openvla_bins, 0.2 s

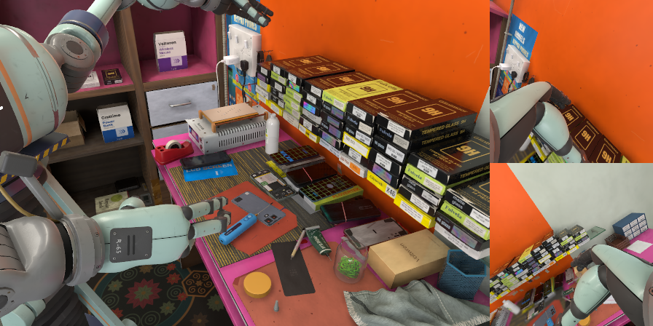R -89 56 465, 8 -10 99, 100 7 -7, 96, tips 15 -12 123, 24 105 124, 6 106 125, -10 39 69. L 53 -362 882, 87 48 14, -14 50 -85, 96, tips 15 12 123, 21 -106 124, 4 -106 125, -13 -107 122. Camera 671, 0 -85 -53

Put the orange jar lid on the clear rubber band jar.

126 129 131 133 122 133 255 128 131 129 129 122 129 128 125 128 128 129 127 128 132 131 119 123 128 255 128 125 129 128 131 129 128 131 128 128 132 128
